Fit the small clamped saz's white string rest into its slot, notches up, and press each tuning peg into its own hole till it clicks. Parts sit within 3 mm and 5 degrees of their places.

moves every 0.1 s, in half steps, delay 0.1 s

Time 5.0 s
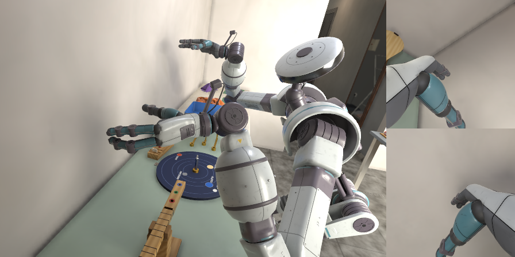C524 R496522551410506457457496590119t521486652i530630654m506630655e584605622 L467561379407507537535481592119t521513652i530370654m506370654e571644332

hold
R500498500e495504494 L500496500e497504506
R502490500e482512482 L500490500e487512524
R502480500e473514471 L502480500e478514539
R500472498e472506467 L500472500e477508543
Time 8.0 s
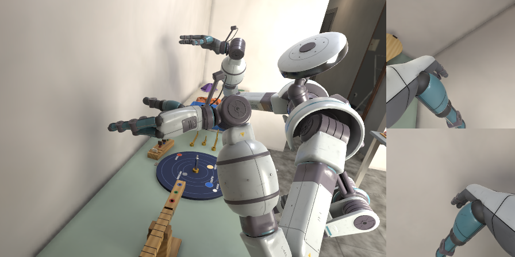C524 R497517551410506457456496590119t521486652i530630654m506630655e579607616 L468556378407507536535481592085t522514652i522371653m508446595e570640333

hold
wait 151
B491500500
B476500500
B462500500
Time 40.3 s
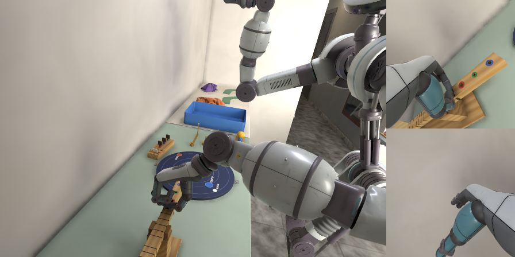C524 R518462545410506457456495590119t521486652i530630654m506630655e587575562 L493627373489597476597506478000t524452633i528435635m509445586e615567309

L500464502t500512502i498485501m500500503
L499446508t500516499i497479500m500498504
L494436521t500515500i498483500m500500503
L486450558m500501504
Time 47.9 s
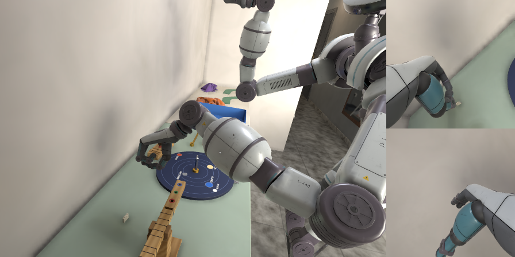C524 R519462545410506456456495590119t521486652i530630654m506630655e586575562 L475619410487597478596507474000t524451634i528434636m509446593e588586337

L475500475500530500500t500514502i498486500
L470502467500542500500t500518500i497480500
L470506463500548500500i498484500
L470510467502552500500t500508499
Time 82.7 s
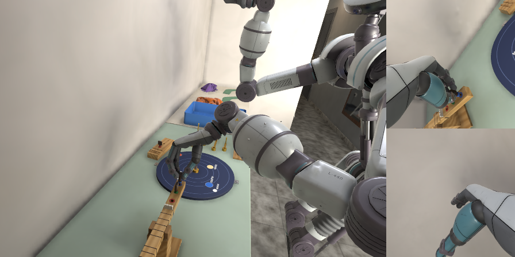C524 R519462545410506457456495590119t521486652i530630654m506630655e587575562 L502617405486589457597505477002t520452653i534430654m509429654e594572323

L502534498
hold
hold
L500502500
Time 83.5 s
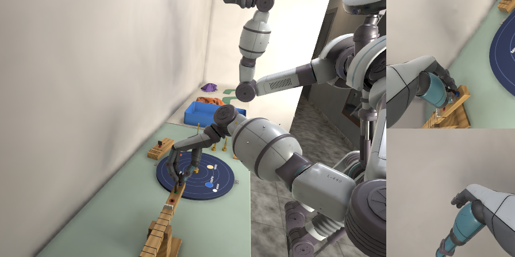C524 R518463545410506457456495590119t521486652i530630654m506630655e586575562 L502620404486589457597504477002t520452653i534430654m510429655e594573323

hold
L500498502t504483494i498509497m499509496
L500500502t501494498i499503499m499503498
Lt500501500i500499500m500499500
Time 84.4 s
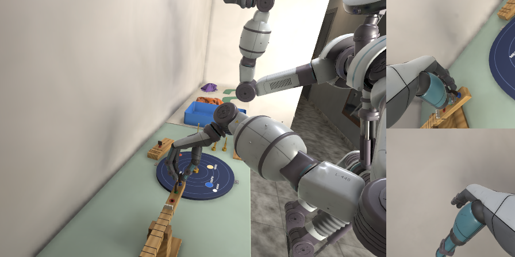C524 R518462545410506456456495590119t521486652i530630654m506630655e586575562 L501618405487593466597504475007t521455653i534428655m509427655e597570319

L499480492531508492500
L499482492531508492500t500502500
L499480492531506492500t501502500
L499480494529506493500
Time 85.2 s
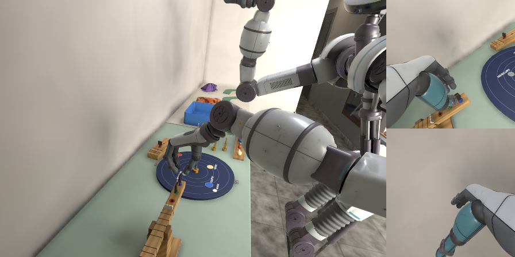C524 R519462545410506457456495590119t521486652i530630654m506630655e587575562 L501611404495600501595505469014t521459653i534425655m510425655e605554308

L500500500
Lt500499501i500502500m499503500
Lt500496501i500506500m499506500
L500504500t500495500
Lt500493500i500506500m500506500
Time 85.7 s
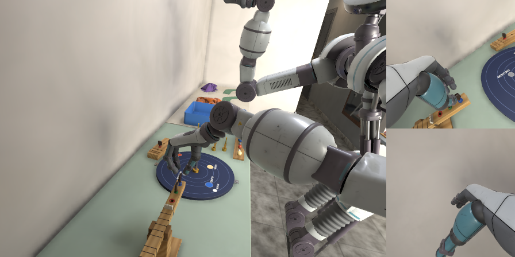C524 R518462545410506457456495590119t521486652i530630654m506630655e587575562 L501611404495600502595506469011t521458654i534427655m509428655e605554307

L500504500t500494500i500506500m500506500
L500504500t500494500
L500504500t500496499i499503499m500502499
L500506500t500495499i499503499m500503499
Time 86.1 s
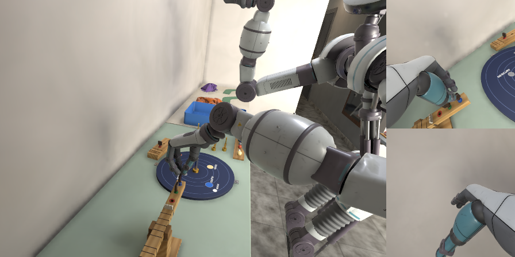C524 R518462545410506457456495590119t521486652i530630654m506630655e587575562 L501612404495600502595505469000t521451654i534434655m509435655e605554308

L500510500t500494498i499503499m500503499
L500514500t501493498i499504499m500503499
L500514500t500498499i500501499m500501499
L502520500i500501500
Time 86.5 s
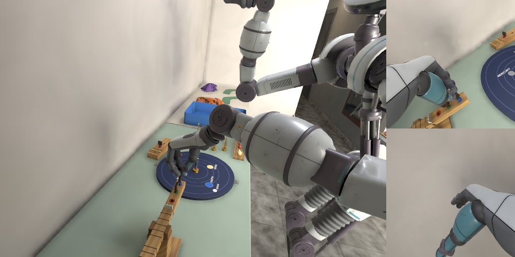C524 R518462545410506457456495590119t521486652i530630654m506630655e587575562 L501613404495600502595506469000t521448653i533436655m509437654e605555308

L502524500t500497499
L500528502t501491497i499504499m500502500
L500528502t501490497i499505498m500503500
hold
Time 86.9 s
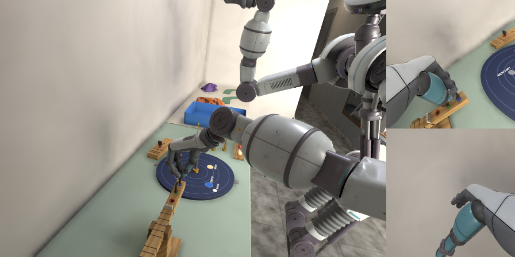C524 R519462545410506457456495590119t521486652i530630654m506630655e587575562 L501615404494600502595506469000t521449653i533437655m509438652e606556308

L502524500m500502500
L502508500
L502492500
L500490500
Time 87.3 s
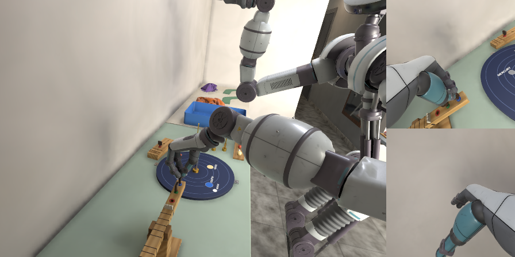C524 R519463545410506457456495590119t521486652i530630654m506630655e587575562 L501614404494600501595506469000t521448653i534437654m509437653e606555308

Lt501493498i499503499m500502499
Li499502499
Lt501494498
hold
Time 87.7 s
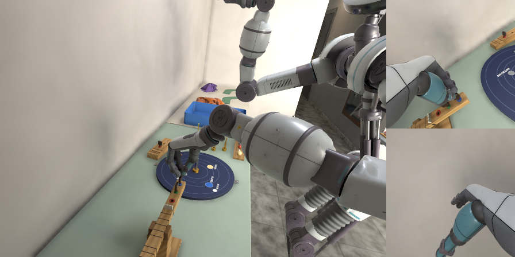C524 R519462545410506457456495590119t521486652i530630654m506630655e586575562 L501613404495600502595506469000t522448653i534436655m509436654e605555308

Lt500493498i499503499
Li499504499m499503499
Lt500494498i499503499m499502499
L500496500t500497499i500502499m500501500
L500482500t500501499i500498500m500497500
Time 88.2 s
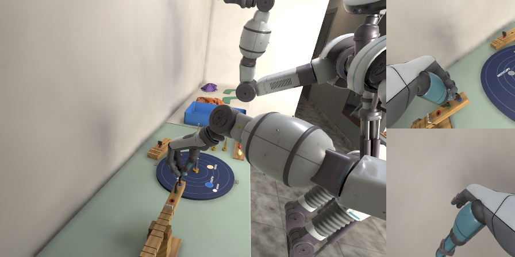C524 R518462545410506457456495590119t521486652i530630654m506630655e587575562 L501613404495600502595505469000t521448653i533436655m509436654e605555308

L500464502500502500500t500508500i501492500m500491500
L497444512498506502500t500511500i501490500m500488500
L493438529498512502500i500490500
L483458566497522506500t500506500
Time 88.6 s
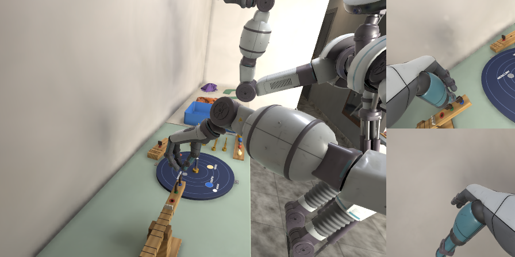C524 R518462545410506457456495590119t521486652i530630654m506630655e587575562 L501606405494600502594506467006t521455653i534430654m509428654e605553308

L473486602495534509500e438562557
L467506620493544511500t500501500e429568570
L466512625494548515500e434560574
L469520620496550515500
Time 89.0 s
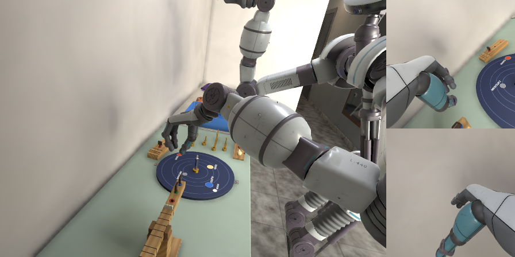C524 R519462545410506457456495590119t521486652i530630654m506630655e586575562 L496601424489599500583510446016t521460653i534424655m509424654e593563318

L472522614496552515500
L474524610494554515500
L474526608494554517500
L472528606494552517500
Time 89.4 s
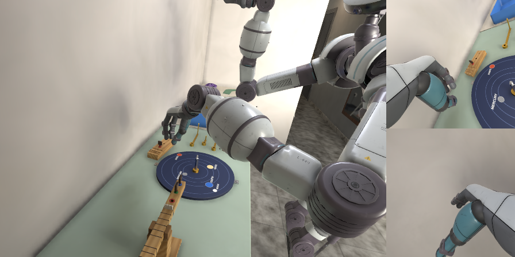C524 R519462545410506457456495590119t521486652i530630654m506630655e587575562 L489605449479598502555513418017t521460653i534424655m509424654e579573335

L471530604496552515500
L471530604496554515500
L472532606494554515500
L472536610494552515500
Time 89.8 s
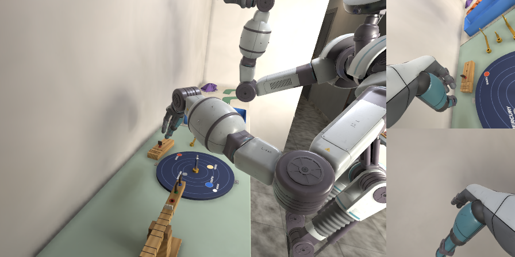C524 R518462545410506457456495590119t521486652i530630654m506630655e587575562 L482611472470595508517514402017t521460653i534424655m509424654e567577353

L472540610494548515500
L473546600493544513500
L475550585495538511500
L481554565497530510500
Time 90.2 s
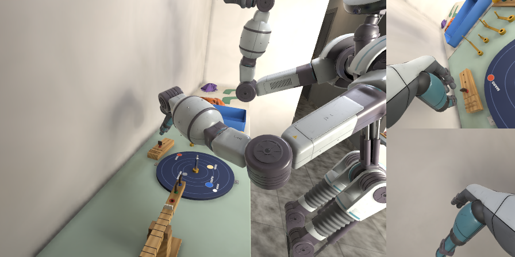C524 R518463545410506457456495590119t521486652i530630654m506630655e587575562 L476620496465592516479509403017t521460653i534424655m509424654e557579376

L489558546497522508500
L491550531499514506500
L493538523
L497520512500502502500
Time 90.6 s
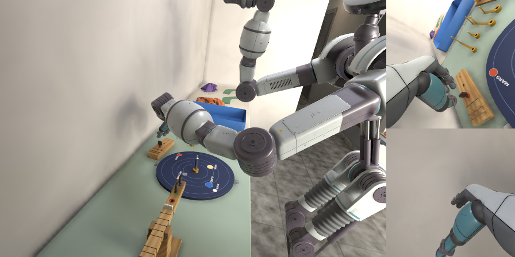C524 R518462545410506457456495590119t521486652i530630654m506630655e587575562 L473632507463591521462505408017t521460653i534424655m509424654e554582391

hold
hold
hold
L500514498
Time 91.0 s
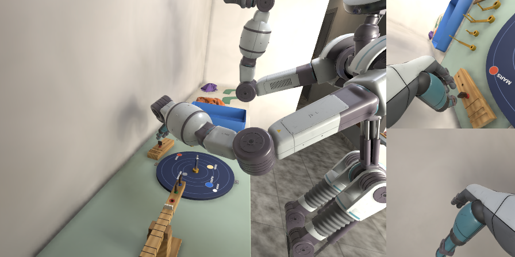C524 R518462545410506457456495590119t521486652i530630654m506630655e587575562 L472634509463590521461505408017t521460653i534424655m509424654e555583394

L498528498
L498534500500498498500e502506504
L498532500
L500526500
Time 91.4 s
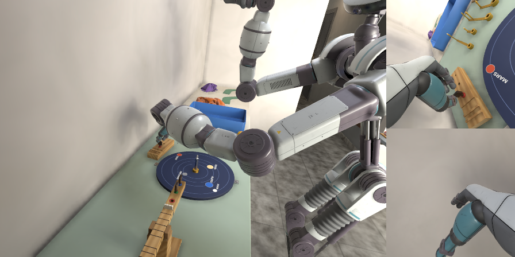C524 R518463545410506457456495590119t521486652i530630654m506630655e587575562 L472639509463591521461505408017t521460653i534424655m509424654e555584394

L502522500
L500510500
hold
L500500500
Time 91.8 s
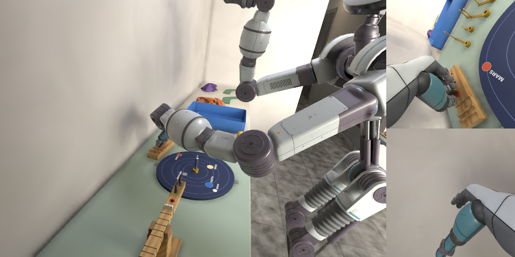C524 R518462545410506457456495590119t521486652i530630654m506630655e586575562 L472643509463591521461505408017t521460653i534424655m509424654e556585395

hold
Lt500499500i500502500m500501500
Lt500495500i500505500m500504500
Li500505500
Lt500496500i500505500m500504500
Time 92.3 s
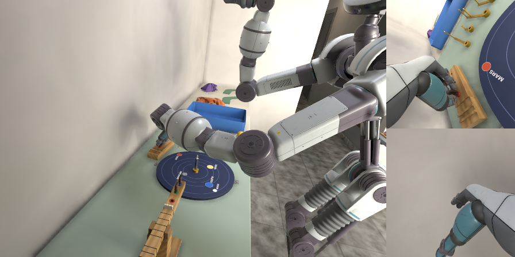C524 R518462545410506457456495590119t521486652i530630654m506630655e586575562 L472643509463591521461505408011t521458653i534427655m509426654e556585395

Lt500496500i500505500m500504500
Lt500496500i500505500m500504500
Lt500499500i500501500m500500499
Lt501491497i499504498m500503498
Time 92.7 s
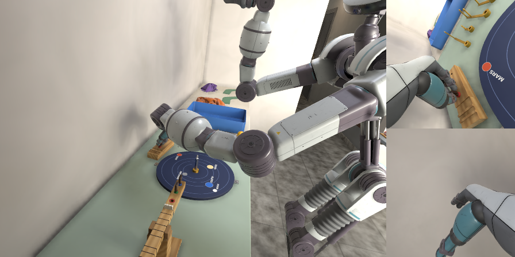C524 R518462545410506457456495590119t521486652i530630654m506630655e586575562 L472643509463591521461505408005t521456654i534431655m509429655e556585395

Lt502481493i498508496m499507496
Lt503476490i497512495m499511495
L500496500t503478491
L500480500i497513495m499512495
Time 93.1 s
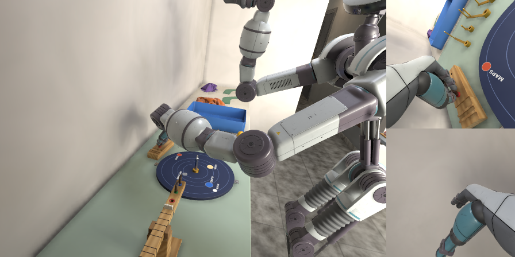C524 R518463545410506457456495590119t521486652i530630654m506630655e586575562 L472643509463591521461505408002t521453652i534431655m509429654e556585395

L500460500m499511495
L500440500
L502426496500496500500
L504416477500486500500
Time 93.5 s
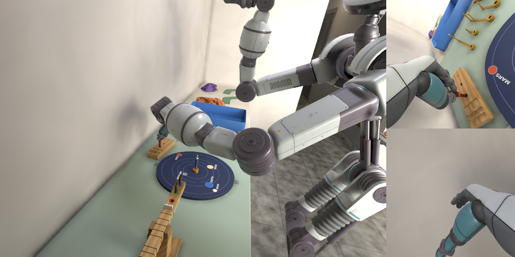C524 R518462545410506456456495590119t521486652i530630654m506630655e586575562 L472633509463591520462505408002t521453652i533431654m509430654e555583393

L505414453500478500500e496468432
L506428425500470500500
L507444405500466500500
L510464394502462498500
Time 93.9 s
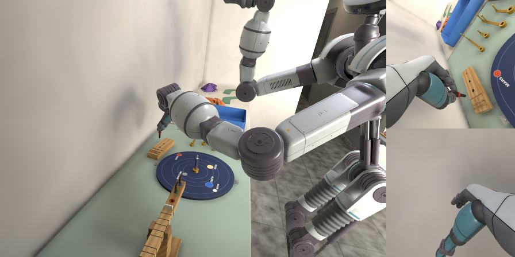C524 R518462545410506456456495590119t521486652i530630654m506630655e587575562 L473616496459590512480504402002t521453652i533431654m509430654e554577380

L508470390502460498500
L506474389500458498500
L508480390500456500500
L508482390500454500500
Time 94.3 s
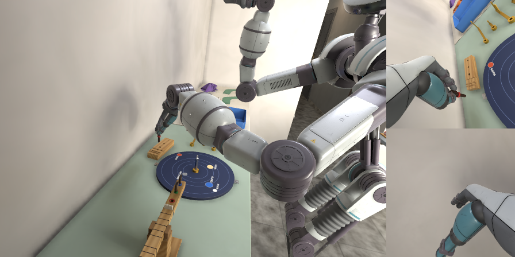C524 R518463545410506456456495590119t521486652i530630654m506630655e587575562 L474610472458591500511505401002t521453652i533431654m509430654e562575358

L508486388500454500500
L505486387500452498500
L506490389500452498500
L506490389498452500500
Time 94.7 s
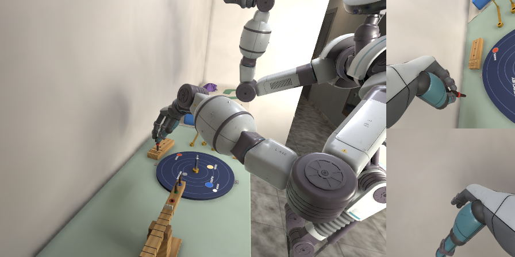C524 R518462545410506456456495590119t521486652i530630654m506630655e587575562 L476607447461591486544505411002t521453652i533431654m509430654e573573342

L508490388498452500500e540478445
L510488388500452500500e538474447
L512488388500452498500
L516492388498454498500
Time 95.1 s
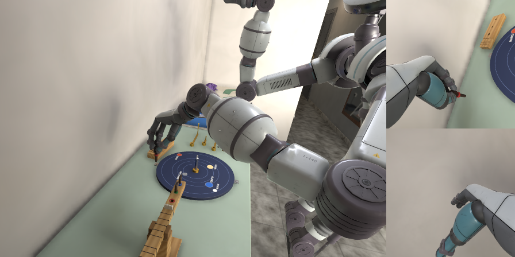C524 R518462545410506456456495590119t521486652i530630654m506630655e587575562 L479604422468591473573505432002t521453652i533431654m509430654e582568330

L516492390498458500500
L522494393498460498500
L531494398498464498500
L543498417498468500500
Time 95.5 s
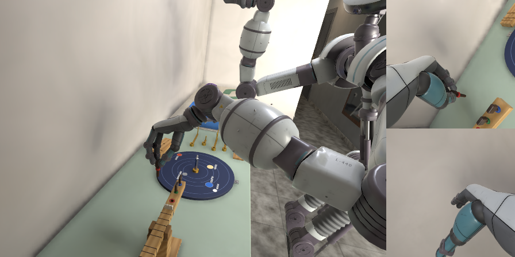C524 R518463545410506456456495590119t521486652i530630654m506630655e587575562 L484602398479591464590505458002t521453652i533431654m509430654e591563319

L555504437500474500500e540458459
L554516458500480498500e533466468
L541526473498484498500
L523534487498490498500
